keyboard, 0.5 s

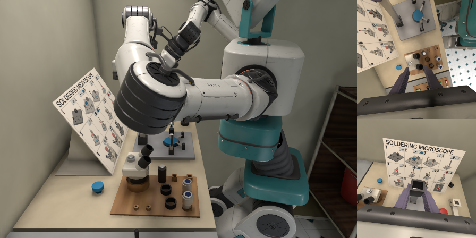R -130 284 844, -66 75 -2, -2 0 100, 38. L -94 297 606, 0 100 0, 99 0 -14, 50. Base. Camera 535, 1 43 90, 100 -3 0

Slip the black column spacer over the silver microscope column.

R> f37 x10
